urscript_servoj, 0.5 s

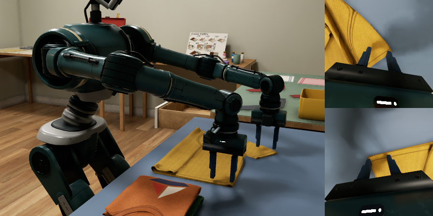R joints 92 28 -110 79 -85 72 -40, 530 -151 828, -1 -1 -100, -100 0 1, 44. L joints 76 17 -78 51 74 -88 -57, 604 153 831, -1 1 -100, 100 0 -1, 44. Torso joints 353. Base. Camera 746 -1079 1262, -38 89 -25, 92 40 1
servoj([1.5975, 0.4844, -1.9137, 1.3820, -1.4837, 1.2609, -0.6927]) # right
rq_move(152) # right
servoj([1.3211, 0.2931, -1.3572, 0.8932, 1.2964, -1.5355, -0.9867]) # left
rq_move(154) # left
set_torso([0.353])
set_base([0.000, 0.000, 0.0000])

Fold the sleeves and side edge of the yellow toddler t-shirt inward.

servoj([1.5815, 0.4774, -1.9176, 1.3695, -1.4918, 1.2477, -0.6950]) # right
servoj([1.3082, 0.2800, -1.3593, 0.8637, 1.2892, -1.5160, -1.0093]) # left
set_base([0.000, 0.000, 0.0002])
